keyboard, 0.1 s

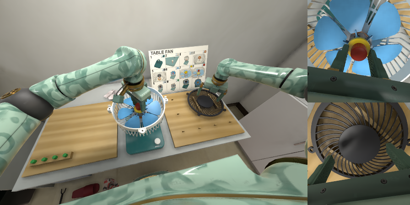R 345 493 427, 0 100 0, 90 0 -43, 110. L -66 372 268, 0 100 -1, -73 1 68, 42. Base. Camera 1366, 0 79 61, 100 0 0

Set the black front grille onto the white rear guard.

L> q12
